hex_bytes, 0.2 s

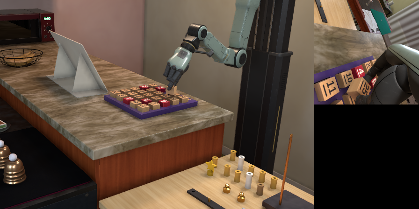R 84 487 1636, -32 94 12, -38 -1 -93, 17, tips 19 32 149, 20 83 150, 8 54 78, -13 51 69. Base. Camera 585, 1 33 94, 100 -4 0

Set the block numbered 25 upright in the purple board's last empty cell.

7887218256FF805559FB3800800800800800800800800800800800800800800800
